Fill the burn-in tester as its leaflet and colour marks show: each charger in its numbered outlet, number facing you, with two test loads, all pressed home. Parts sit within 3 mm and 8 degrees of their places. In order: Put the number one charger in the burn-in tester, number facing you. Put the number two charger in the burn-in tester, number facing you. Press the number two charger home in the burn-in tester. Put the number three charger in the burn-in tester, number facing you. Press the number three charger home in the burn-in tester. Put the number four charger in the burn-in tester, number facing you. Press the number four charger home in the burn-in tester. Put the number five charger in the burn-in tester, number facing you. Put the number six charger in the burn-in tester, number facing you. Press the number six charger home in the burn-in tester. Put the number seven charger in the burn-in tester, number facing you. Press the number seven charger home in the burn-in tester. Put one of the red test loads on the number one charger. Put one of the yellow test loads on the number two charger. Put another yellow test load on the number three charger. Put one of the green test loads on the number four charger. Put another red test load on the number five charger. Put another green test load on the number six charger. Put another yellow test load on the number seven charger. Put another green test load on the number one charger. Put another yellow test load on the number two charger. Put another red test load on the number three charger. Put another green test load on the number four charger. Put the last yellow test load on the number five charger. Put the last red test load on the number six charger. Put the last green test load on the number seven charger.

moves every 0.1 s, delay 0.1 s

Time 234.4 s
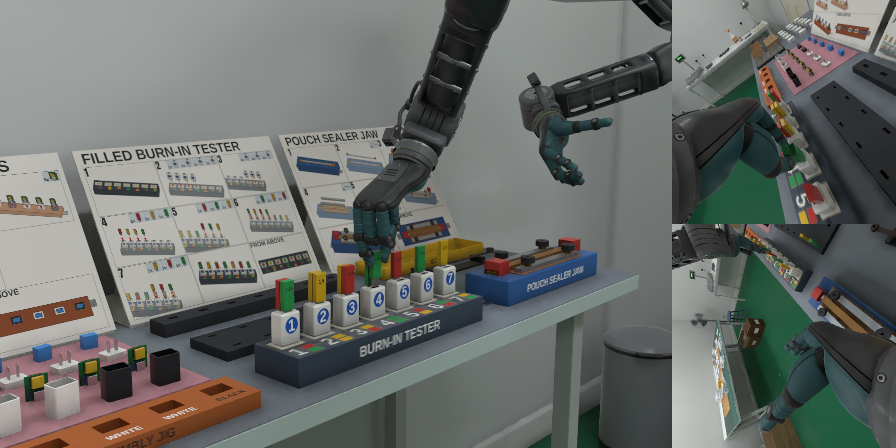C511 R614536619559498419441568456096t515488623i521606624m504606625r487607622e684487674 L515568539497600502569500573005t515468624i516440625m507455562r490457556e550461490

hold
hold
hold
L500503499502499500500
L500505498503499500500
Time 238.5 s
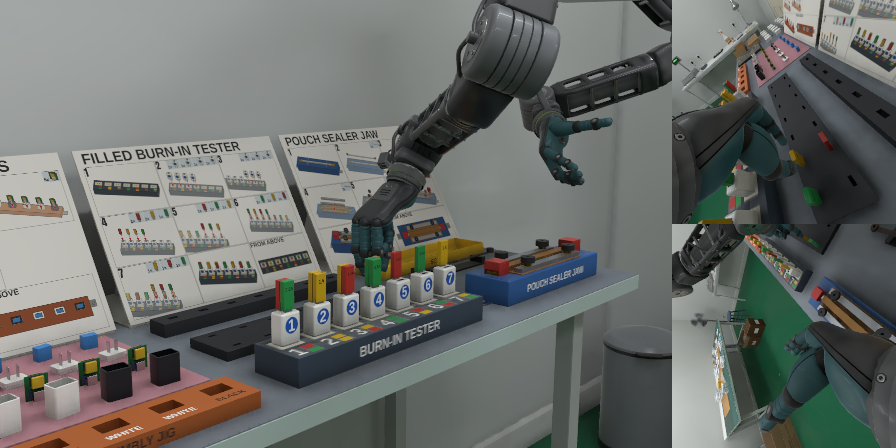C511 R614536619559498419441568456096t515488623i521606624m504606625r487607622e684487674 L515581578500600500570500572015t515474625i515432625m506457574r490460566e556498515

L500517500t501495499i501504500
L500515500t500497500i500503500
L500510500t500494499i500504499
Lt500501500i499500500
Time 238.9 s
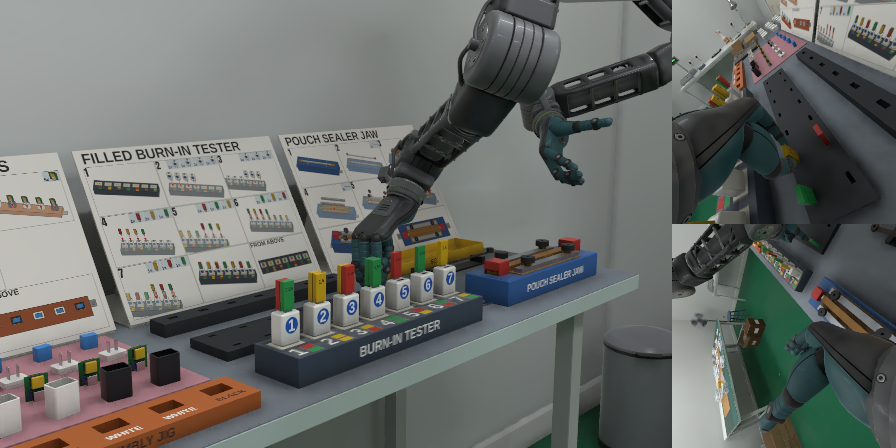C511 R614536619559498419441568456096t515488623i521606624m504606625r487607622e684487674 L515587578500600500570500571009t515470624i515435625m506456574r490460566e557499518

Lt501495499i501506499m500500499r500500499
Lt500497501i500503501m500500501r500500501
Lt499497500m500500501
Lt500499500i500501500m500500501
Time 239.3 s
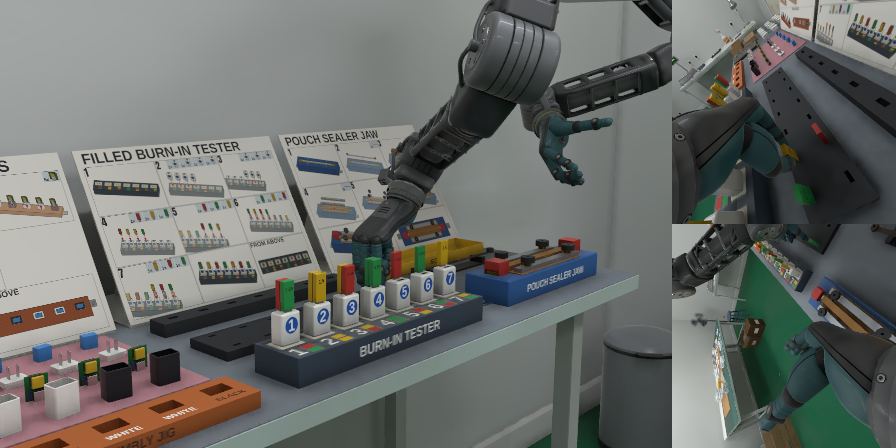C511 R614536619559498419441568456096t515488623i521606624m504606625r487607622e684487674 L515587578500600500570500571006t515468625i515437626m506457574r490460566e557499518

Lt500494498i501508497m500500498r500500498
Lt501488496i502513495m500500497r500500497
Lt502486495i502513495m500500497
Lt502484495i502514495m500500497r500500497
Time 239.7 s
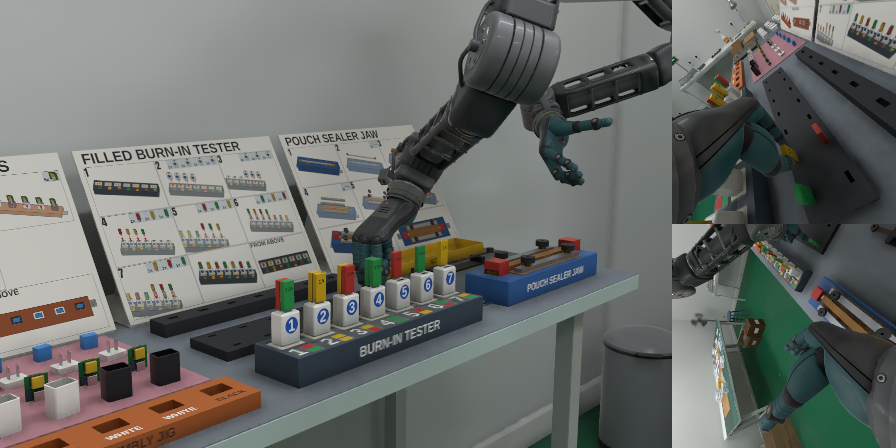C511 R614536619559498419441568456096t515488623i521606624m504606625r487607622e684487674 L515587578500600500570500571004t515467624i516439625m506456572r490460564e557499518

Lm500500497r500500497
Lm500500497
Lm500500497r500500497
hold
L500498500m500500497r500499497
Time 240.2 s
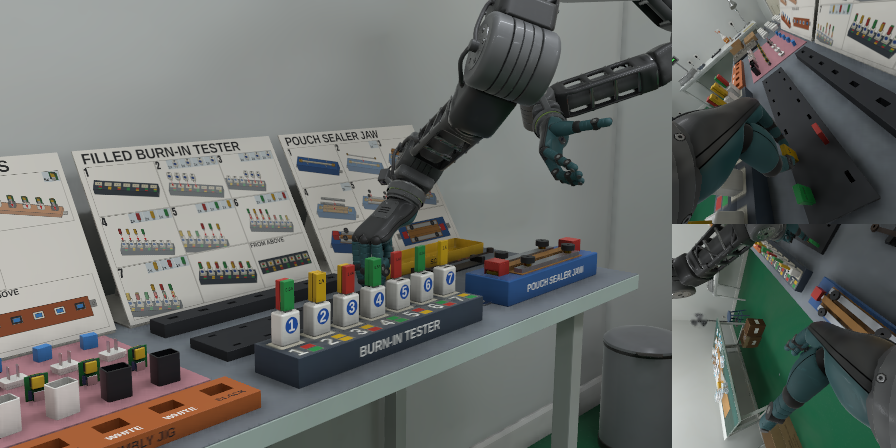C511 R614536619559498419441568456096t515488623i521606624m504606625r487607622e684487674 L515587578500600500570500571004t515467624i516439625m506456568r490460560e557499518

L500488500
L500476499m500500497r500499498
L500462499e493487485
L501453495501500500500m500500497r500499498
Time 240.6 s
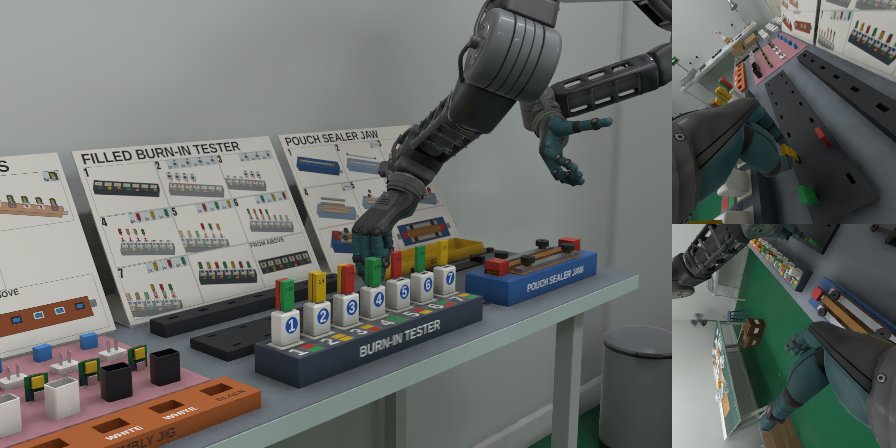C511 R614536619559498419441568456096t515488623i521606624m504606625r487607622e684487674 L515581578500600501570500571004t515467624i516439625m506456565r490459558e556496514

L505456480502498500500
L512464463503495500500
L515469454503496500500
L515470454501498500500
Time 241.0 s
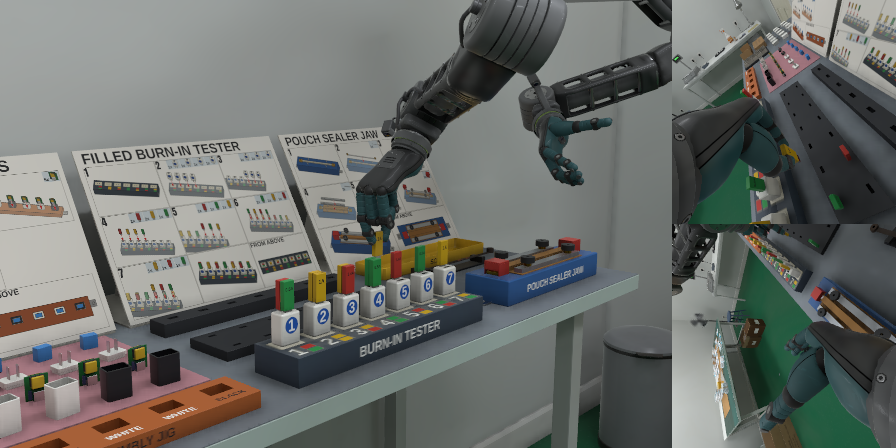C511 R614536619559498419441568456096t515488623i521606624m504606625r487607622e684487674 L520562566499600505567497574004t515467624i516439625m506456563r490458556e556481499

L515471455498501500500
L514476458496504499500
L509501471496504499500
L504527488
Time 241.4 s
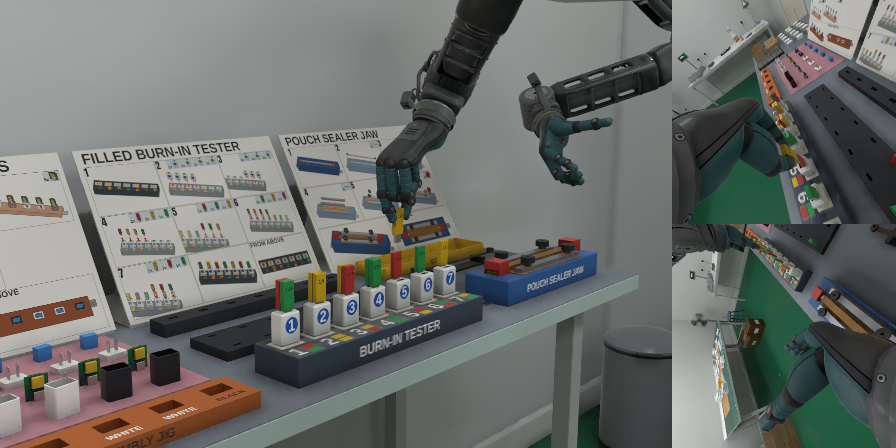C511 R614536619559498419441568456096t515488623i521606624m504606625r487607622e684487674 L525553550500600501569499572004t515467624i516439625m506456563r490458556e552461489

L503536499e509523507
L501528500
L498514499
L500505500
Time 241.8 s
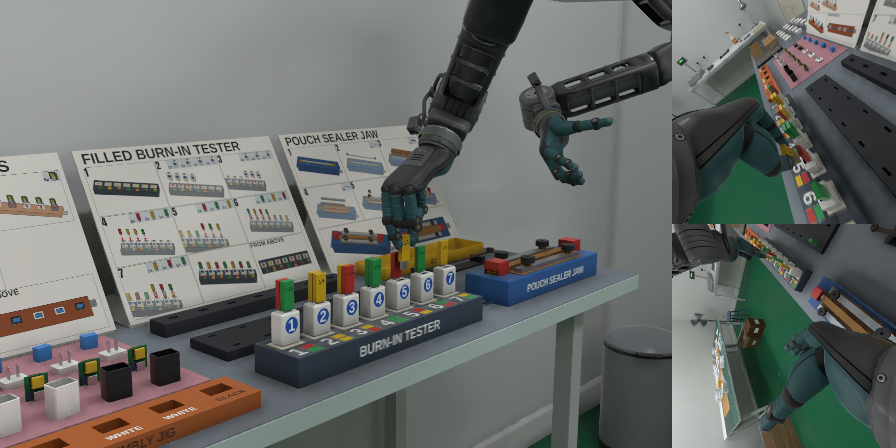C511 R614536619559498419441568456096t515488623i521606624m504606625r487607622e684487674 L525566548500600500570500572004t515467624i516439625m506456563r490458556e555468491

hold
hold
L498502501501498500500
L497505502501495499500
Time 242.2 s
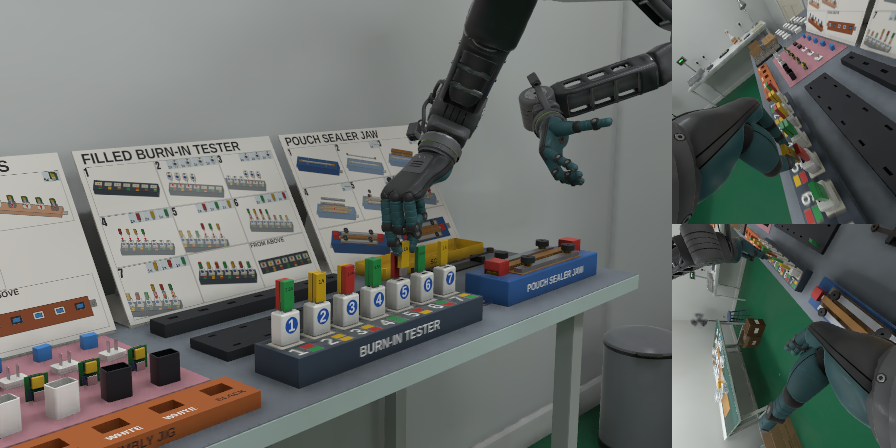C511 R614536619559498419441568456096t515488623i521606624m504606625r487607622e684487674 L525566549500600501568499573004t515467624i516439625m506456563r490458556e555469492

L497505502
L499504501
L500503500
L500503500
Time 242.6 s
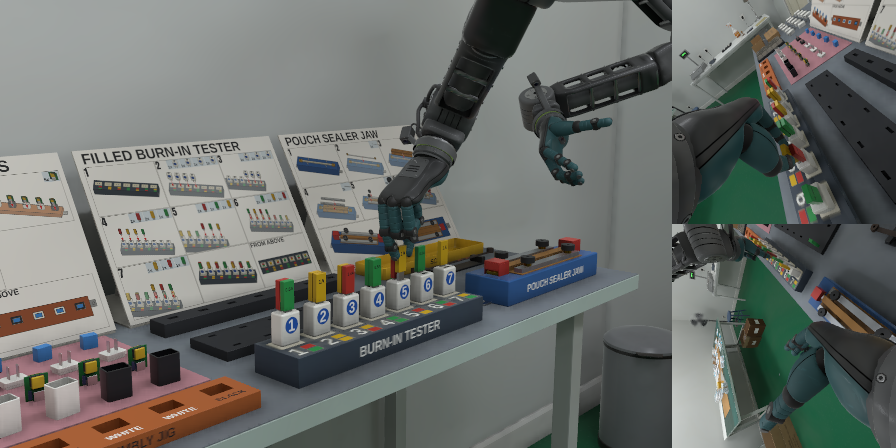C511 R614536619559498419441568456096t515488623i521606624m504606625r487607622e684487674 L525568549501600501566499575004t515467624i516439625m506456563r490458556e556471493

L500502500
hold
hold
hold
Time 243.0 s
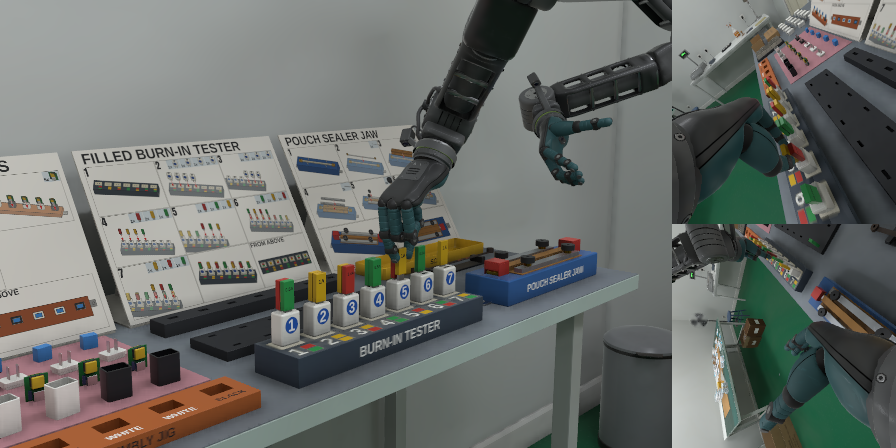C511 R614536619559498419441568456096t515488623i521606624m504606625r487607622e684487674 L525569549501600501566499575004t515467624i516439625m506456563r490458556e556471493

L500502501497499500500
L500504501494499501500
L501505502
L501504501498500500500
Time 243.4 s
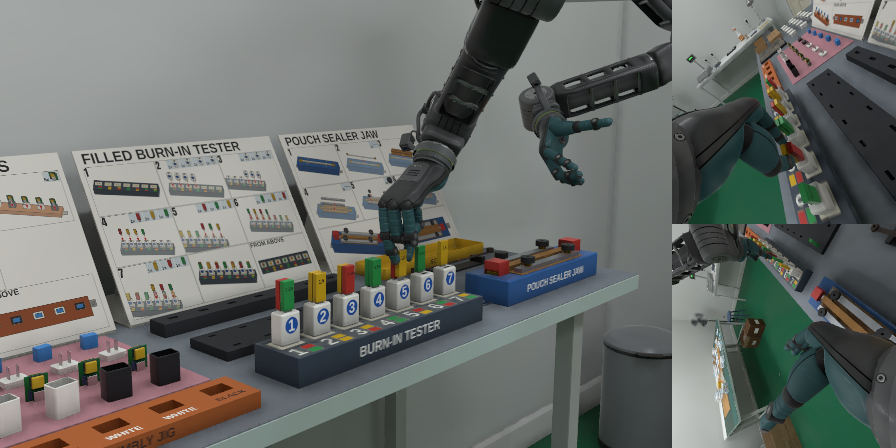C511 R614536619559498419441568456096t515488623i521606624m504606625r487607622e684487674 L525570550500600496566503575004t515467624i516439625m506456563r490458556e557475495

L500503500
L500502500
L501502500
hold
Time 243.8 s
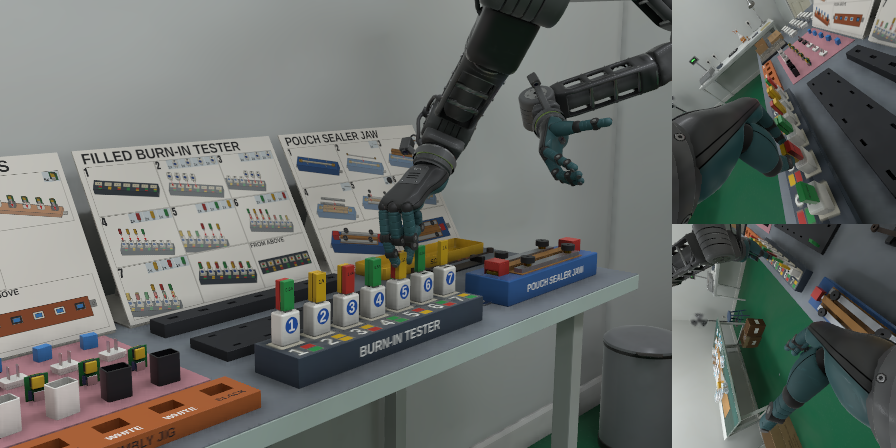C511 R614536619559498419441568456096t515488623i521606624m504606625r487607622e684487674 L525570550500600496566503575004t515467624i516439625m506456563r490458556e557476495

hold
L500501500t501492498i501507498r500499500
L500500499t500501500i500501500r500499500
Lt500502500i500498500r500501500
L500500500t500504500i500496500r500501500
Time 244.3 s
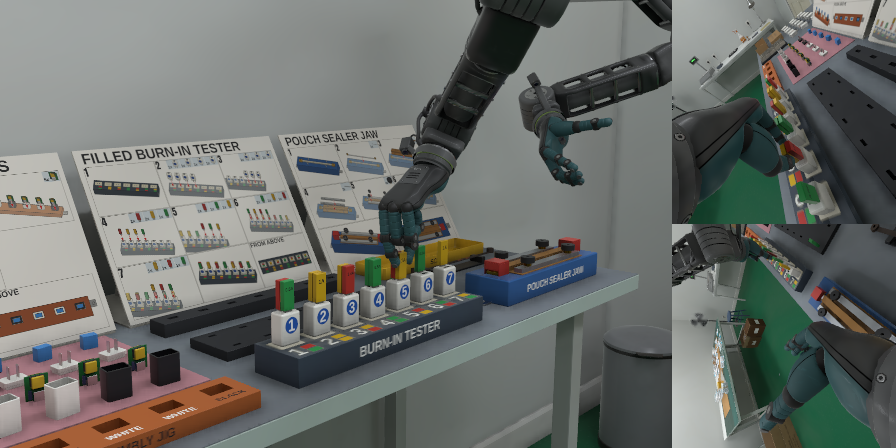C511 R614536619559498419441568456096t515488623i521606624m504606625r487607622e684487674 L525570549500600496566503575006t515469624i515438625m506456563r490457556e557476495

Lt500504500i500496500
Lt500503500
Lt500503500m500501505r500501504
L500499500i500499500m500500506r500501505
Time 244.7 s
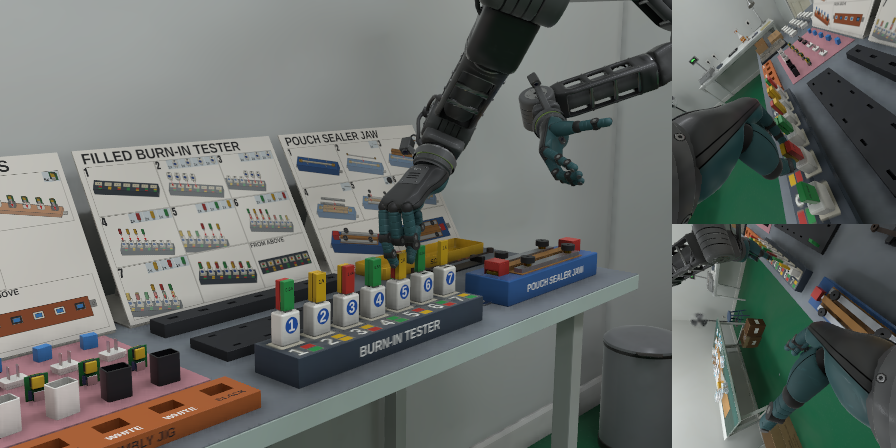C511 R614536619559498419441568456096t515488623i521606624m504606625r487607622e684487674 L525570549500600496566503575012t515472624i515434625m506456563r490458556e557476495

L500491500t500502500i500499500m500499507r500502506
L499481501i500499500m500500506r500501506
L496477507501502501500m500500505r500500505
L492482516502504501500
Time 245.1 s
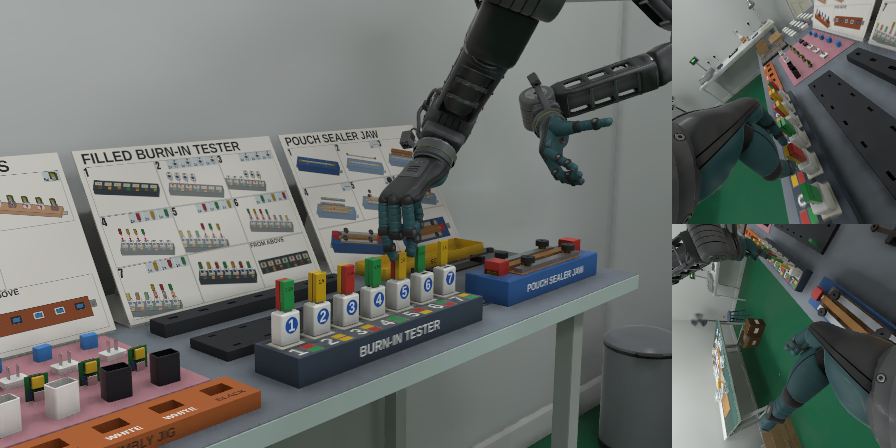C511 R614536619559498419441568456096t515488623i521606624m504606625r487607622e684487674 L524564550500600496567503575014t515474624i515433625m506457572r490460564e556473493

L487497528503505502500m500500502
L483512537503505502500r500500501
L481520541503504502500m500500501
L480522541503502502500e498537531
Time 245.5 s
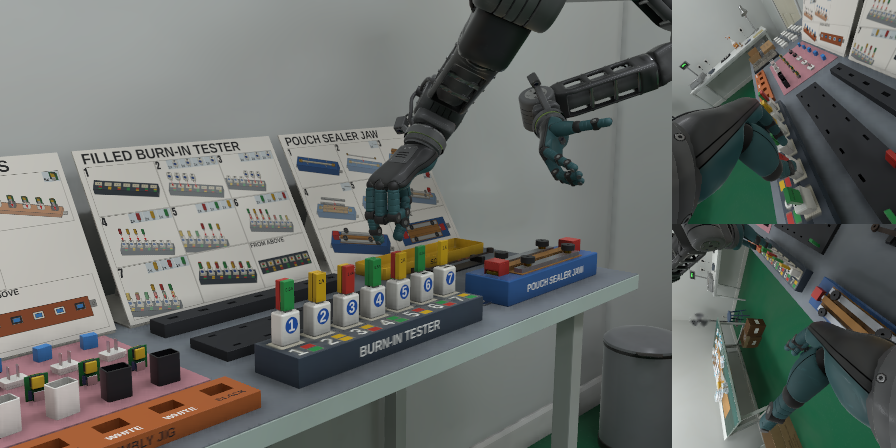C511 R614536619559498419441568456096t515488623i521606624m504606625r487607622e684487674 L517567564497600500571502570014t515474624i515432625m506457574r490460566e557483501

L479521541502499502500e496536535
L480521541501498500500
L482519538500498498500
L484517532500498498500
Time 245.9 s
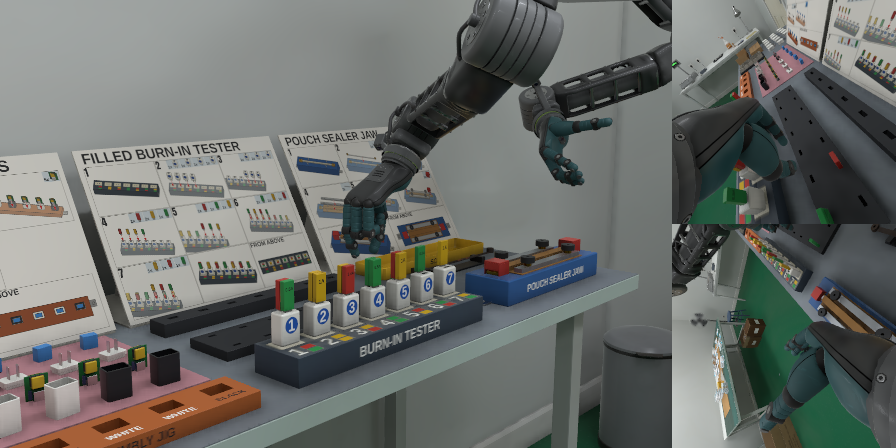C511 R614536619559498419441568456096t515488623i521606624m504606625r487607622e684487674 L509575581497600501570501571014t515474624i515432625m506457574r490460566e555498516

L488514523500499498500
L493512515499499498500
L496507506
L499503502500500500500
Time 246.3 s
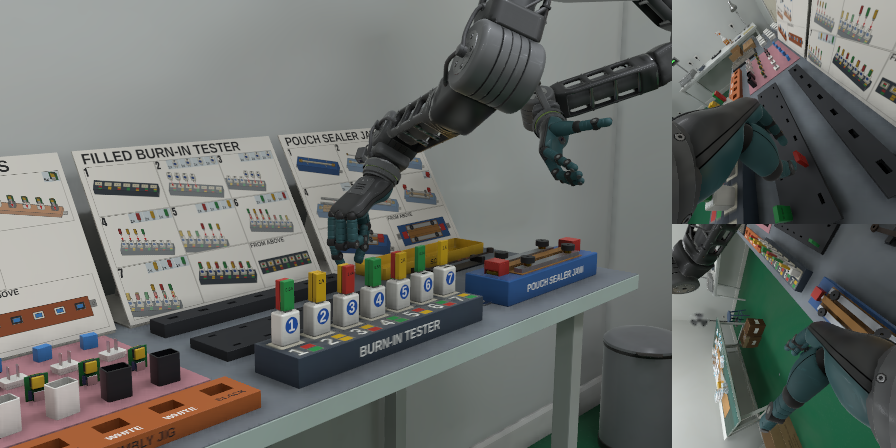C511 R614536619559498419441568456096t515488623i521606624m504606625r487607622e684487674 L505580588500600500569500573014t515474624i515432625m506457574r490460566e553503525

hold
hold
L500507499500501500500
L500515498
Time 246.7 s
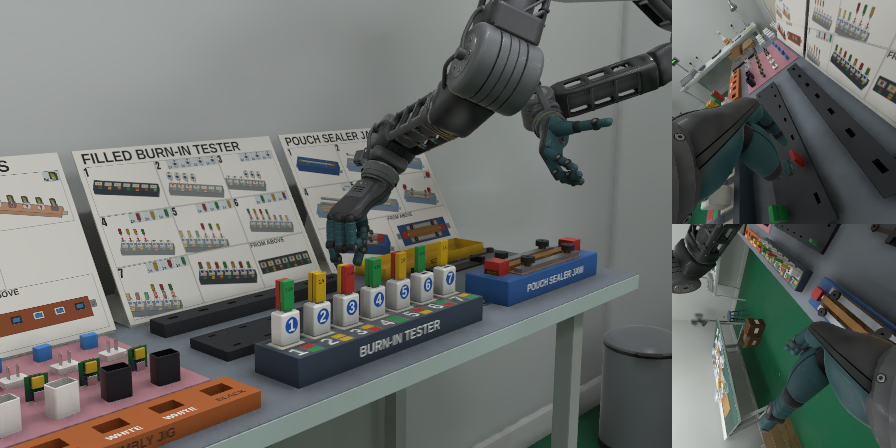C511 R614536619559498419441568456096t515488623i521606624m504606625r487607622e684487674 L505581588500600501569500572014t515474624i515432625m506457574r490460566e553503525

L500518499500501500500t500496499i500504499r500500499
L500515500t500497500i499503500r499500500
L500509500t500495499i500504499r500500499
Lt501491498i501509498m500500497r500500497
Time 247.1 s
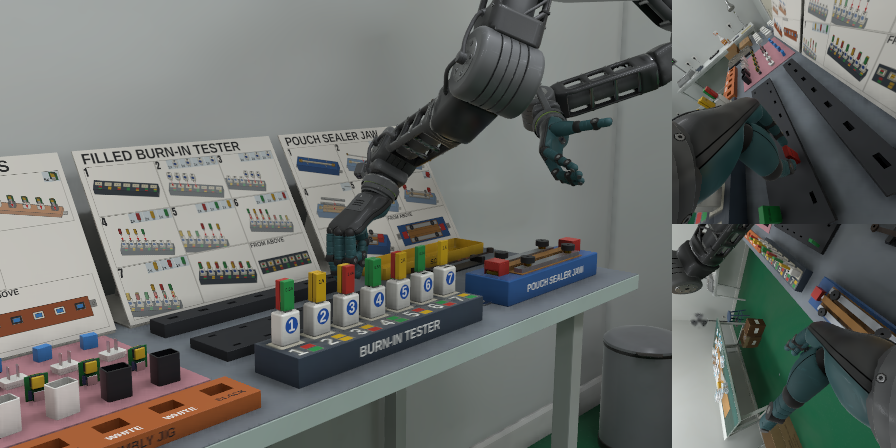C511 R614536619559498419441568456096t515488623i521606624m504606625r487607622e684487674 L505587588500600501570500571010t515471624i515435625m506457574r490460566e554504527

Lt500499500i500501500m499500500r501500500
Lt501497499i501504499m500500499r500500499
Lt501492498i502509498m500500497r500499498
Lt501488497i502512496r500500497
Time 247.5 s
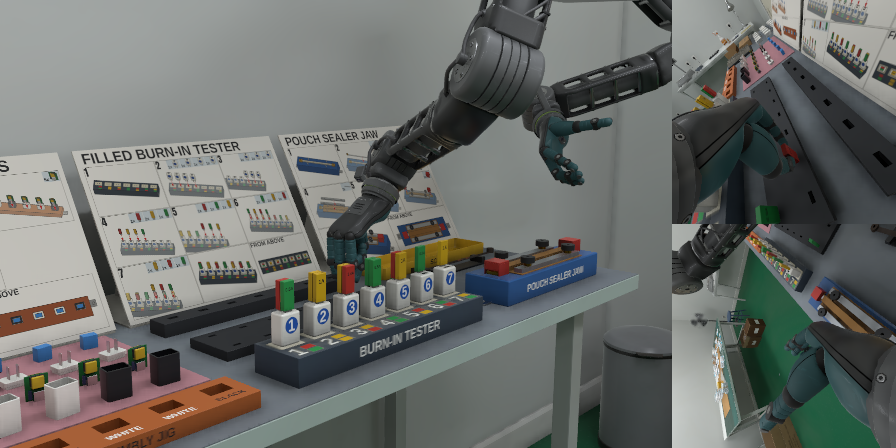C511 R614536619559498419441568456096t515488623i521606624m504606625r487607622e684487674 L505587588500600501570500571006t515468623i516438624m506457573r490460564e554504527

Lr500500497
Lt501488497i501512497m500500497r500500497
Lm500500497
Lt501488496i501512496m500500497r500499497
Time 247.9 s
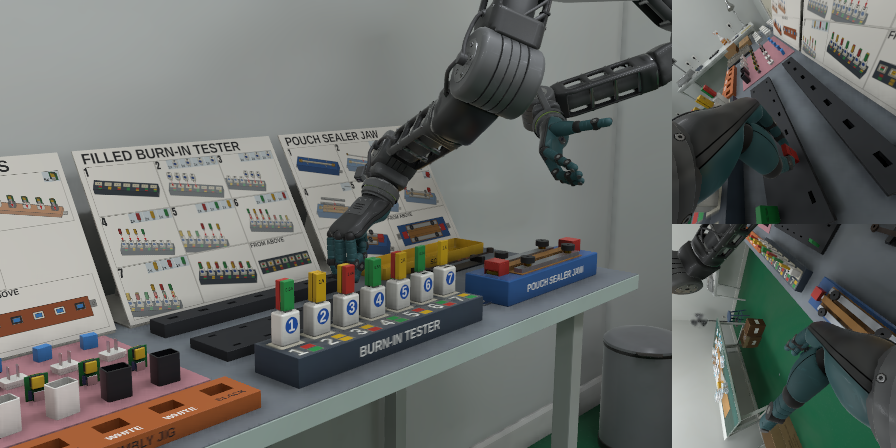C511 R614536619559498419441568456096t515488623i521606624m504606625r487607622e684487674 L505587588500600501570500571004t515467623i516439625m506457568r490459560e554504527

L500499500t501487496i502513495m500500497r500499497
L501491500e496496495
L503481498
L511474488502499501500i502512496m500499498r500499499
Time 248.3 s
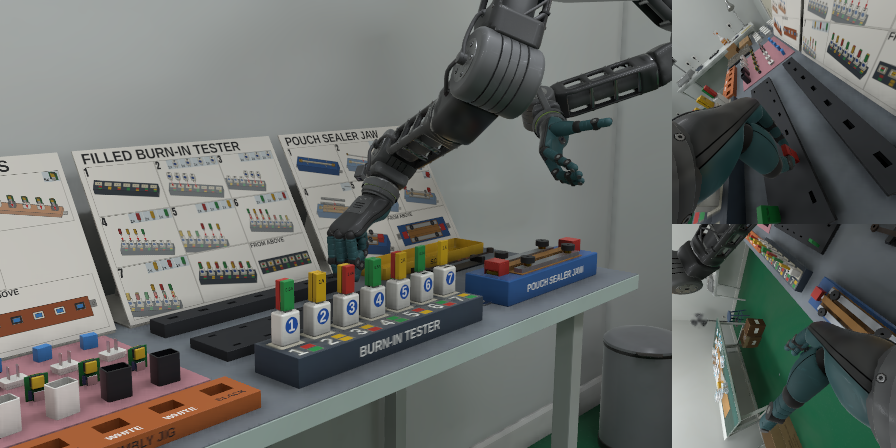C511 R614536619559498419441568456096t515488623i521606624m504606625r487607622e684487674 L506585588500600501570500571004t515467623i516440624m507457565r490458557e553503525

L521472478503498501500
L528470471503498500500
L528469471502499500500
L528469471e505470464
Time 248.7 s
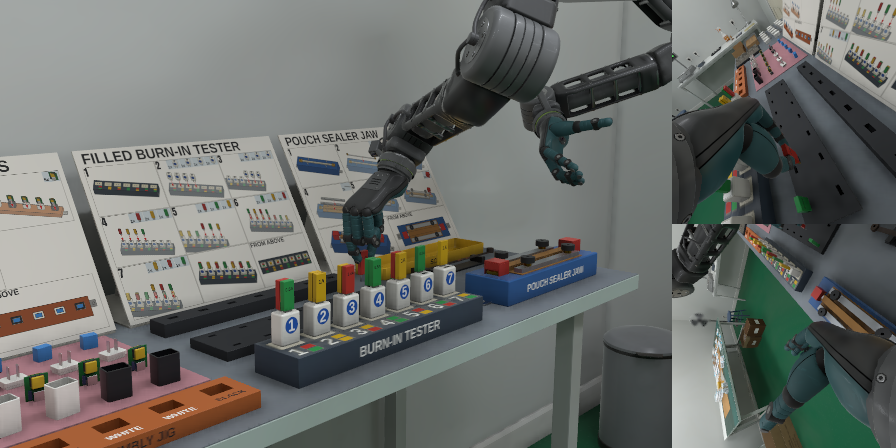C511 R614536619559498419441568456096t515488623i521606624m504606625r487607622e684487674 L514573579499600505568497573005t515467623i516440625m507456563r490457556e558494510

L529469471e502468467
L529469471499500500500e501467470
L529470472498500500500e500466473
L528475472497501499500
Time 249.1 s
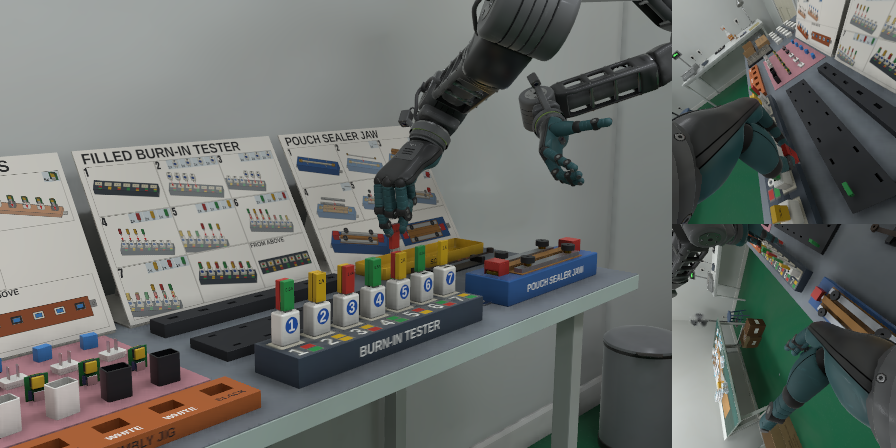C511 R614536619559498419441568456096t515488623i521606624m504606625r487607622e684487674 L528558565498600504569498573005t515467623i516440625m507456563r490457556e558480497

L526484475496502499500
L516506484
L506526495
L501531501
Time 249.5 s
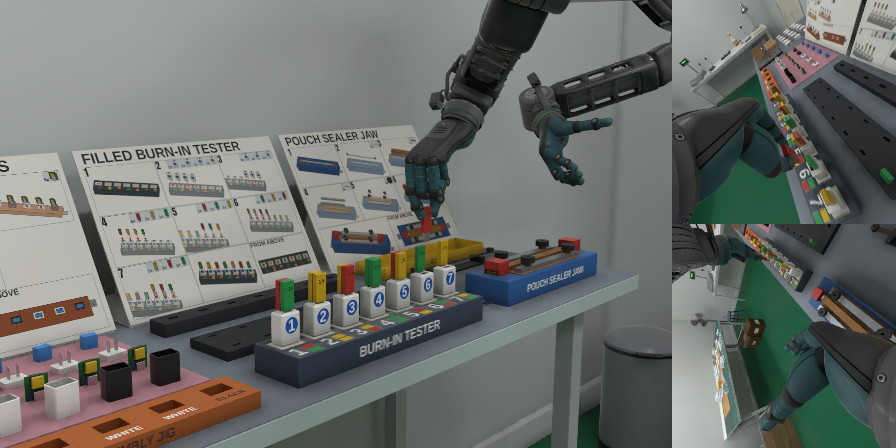C511 R614536619559498419441568456096t515488623i521606624m504606625r487607622e684487674 L535559558499600501570500572005t515467623i516440625m507456563r490457556e560475494

L500524501
L500513499
hold
hold
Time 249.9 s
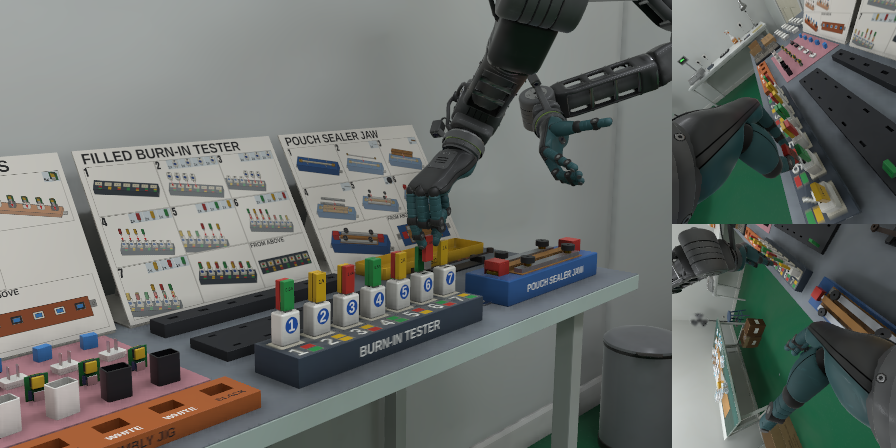C511 R614536619559498419441568456096t515488623i521606624m504606625r487607622e684487674 L535566558499600501570500572005t515467623i516440625m507456563r490457556e561478495

hold
L499502501501497501500
L498504503502495502500
L498505502502496502500
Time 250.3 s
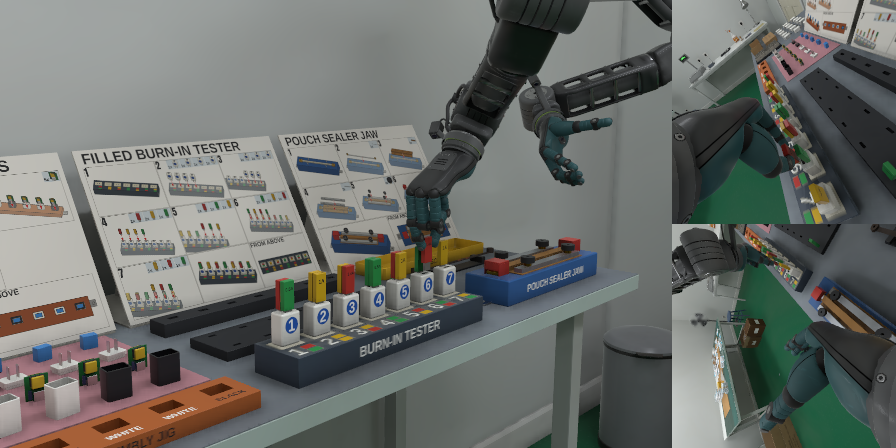C511 R614536619559498419441568456096t515488623i521606624m504606625r487607622e684487674 L535567559498600502567500574005t515467623i516440625m507456563r490457556e562479496

L499504501
L500503500
L500503500
L500502500
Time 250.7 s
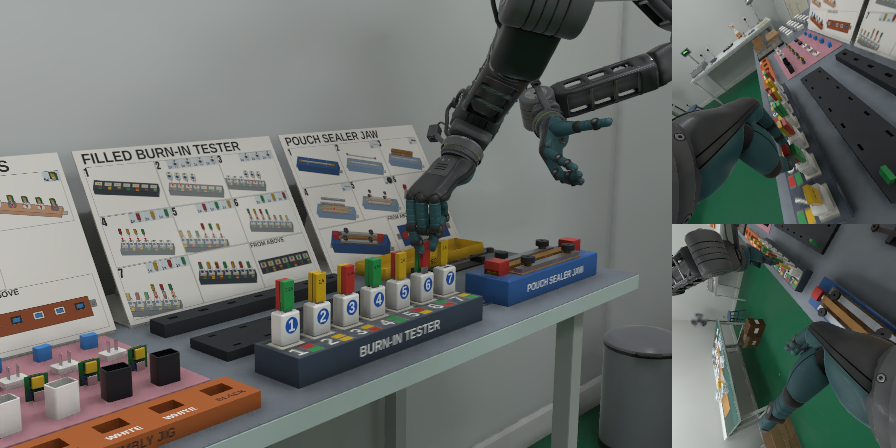C511 R614536619559498419441568456096t515488623i521606624m504606625r487607622e684487674 L535568559497600503566500575005t515467623i516440625m507456563r490457556e563480496

hold
hold
L500502500
L500504500
L500504500500500499500
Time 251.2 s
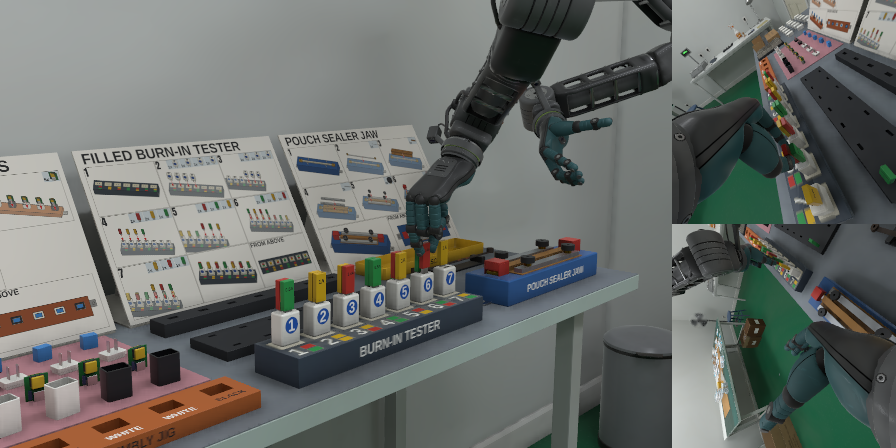C511 R614536619559498419441568456096t515488623i521606624m504606625r487607622e684487674 L535569559497600503566500575005t515467623i516440625m507456563r490457556e563481497

L500504501
L501503500
L501502500
L501502500
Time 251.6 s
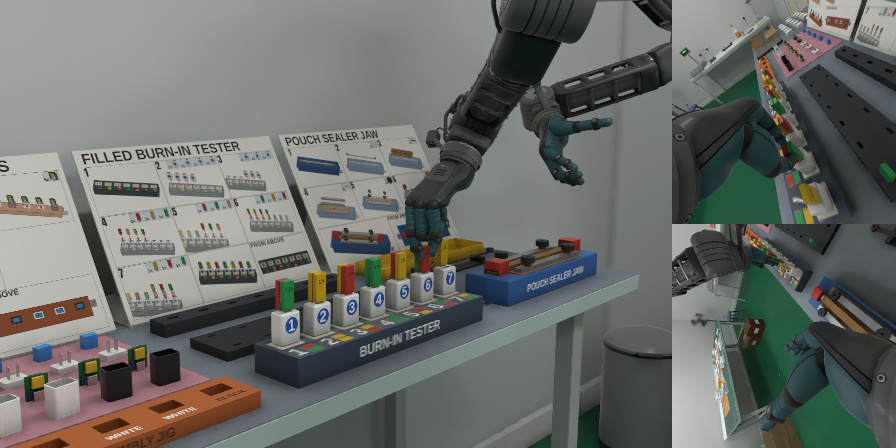C511 R614536619559498419441568456096t515488623i521606624m504606625r487607622e684487674 L535570559497600503566500575005t515467623i516440624m507456563r490457556e563481497

hold
hold
hold
L500501500
L500500500t501490497i501509497
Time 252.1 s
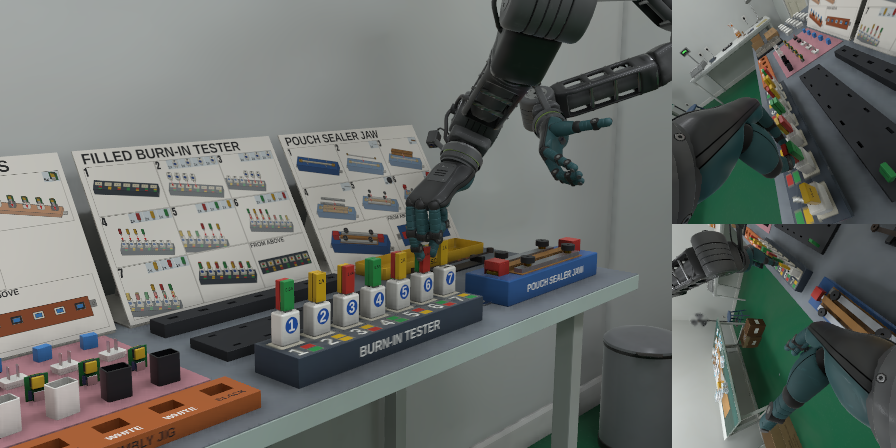C511 R614536619559498419441568456096t515488623i521606624m504606625r487607622e684487674 L535570559497600503566500575005t515467623i516440624m507456563r490457556e563481497

Lt500497499i500503499
Lt500501500i500499500
Lt500503500i500497500
Lt500503500i500497500
hold
